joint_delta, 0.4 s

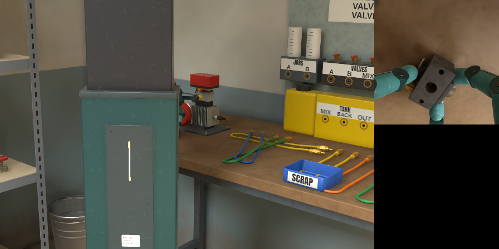R joints 4 -1 82 -30 -52 -130, 419 -65 29, 0 0 -100, -75 66 0, 43, tips 0 -35 152, 24 14 151, -23 13 150. Torso joints 818. Base. Camera -1410 -169 505, 97 2 -24, 3 -100 1

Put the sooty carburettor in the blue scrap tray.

R500497515505489492484t500525491i481485489m517488492 B500500500
